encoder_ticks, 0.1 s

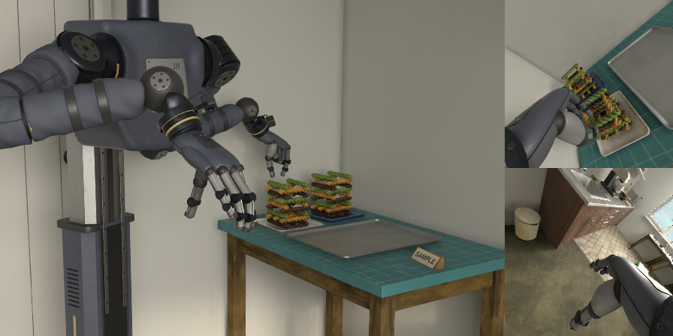R joints 37 69 -36 125 -129 76 -133, 490 -307 283, 0 0 -100, 100 0 0, 96, tips 15 -12 123, 21 106 124, 4 106 125, -13 107 122, -28 104 102. L joints -48 5 86 115 49 -70 2, -3 641 172, 0 0 -100, -39 -92 0, 12, tips 15 -28 124, 15 -65 126, 6 -44 65, -10 -41 58, -22 -41 52. Torso joints 790. Base. Camera 1151 -1181 541, -56 81 -16, 82 57 0
2472,2831,1640,3470,585,2916,532,96,15,-12,123,21,106,124,4,106,125,-13,107,122,-28,104,102,1503,2100,3028,3358,2609,1257,2074,12,15,-28,124,15,-65,126,6,-44,65,-10,-41,58,-22,-41,52,790,0,0,2048

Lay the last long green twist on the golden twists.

2473,2831,1640,3470,585,2916,532,96,15,-12,123,21,106,124,4,106,125,-13,107,122,-28,104,102,1493,2112,3109,3411,2653,1163,2083,17,15,-23,124,15,-71,126,6,-42,69,-10,-40,61,-21,-39,56,790,0,0,2048
